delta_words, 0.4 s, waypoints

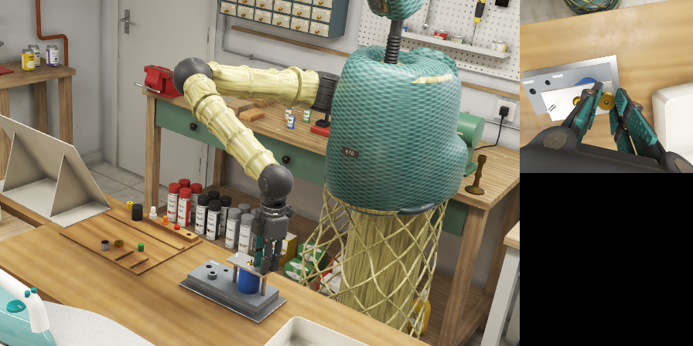R 101 899 1514, 0 100 0, 49 0 -87, 23. Camera 1042, 4 39 92, 100 -9 0

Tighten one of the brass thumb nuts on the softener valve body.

R right 1 up 1 cw 2 open 13
